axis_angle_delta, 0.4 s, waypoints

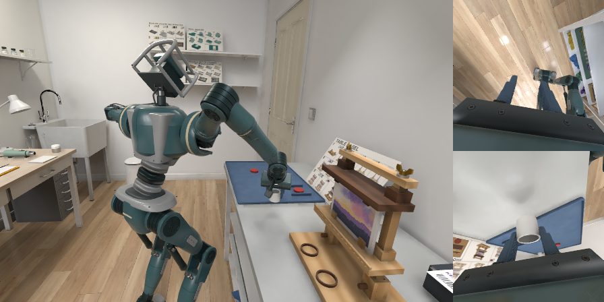R 177 -496 101, 55 19 -81, -34 94 0, 42. L 329 333 166, -1 0 -100, 0 -100 0, 46. Base. Camera -640 -795 514, 80 53 -28, 56 -83 3

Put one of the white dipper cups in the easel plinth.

right position: -10.1 -11.7 -0.2; rotation: 0.01 0.02 -1.00 25.0; gripper: 3.2
left position: 0.0 0.0 0.0
base: 0.0 0.0 0.0
